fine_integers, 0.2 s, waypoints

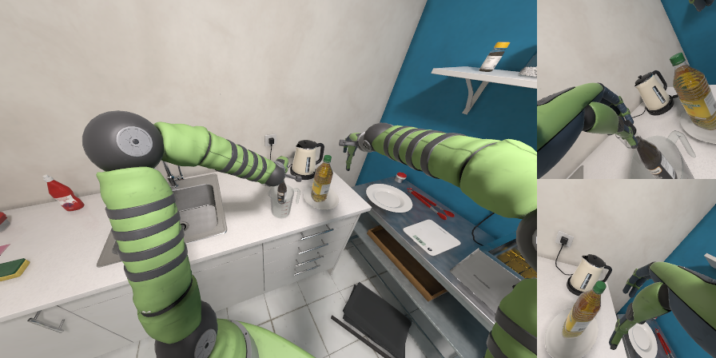R 763 26 345, 32 7 -94, 91 25 33, 78, tips 15 -5 144, 23 88 143, 6 87 144. L 663 270 241, 43 13 -89, -86 -23 -45, 22, tips 14 -25 147, 22 -62 144, 6 -62 145. Camera 51 39 736, 71 35 -62, 44 -90 0
76281,2618,34496,17649,23020,3784,7786,1478,-531,14385,2328,8797,14337,570,8713,14384,66258,26977,24135,-21726,16651,-3800,2195,1434,-2482,14748,2247,-6156,14439,584,-6198,14472

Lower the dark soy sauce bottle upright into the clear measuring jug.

76330,2658,34485,17646,23021,3779,7888,1557,-569,14387,2333,8817,14337,565,8659,14398,66245,26981,17911,-21771,16699,-3797,804,1845,-5965,14305,1926,-3648,13384,601,-4741,13797
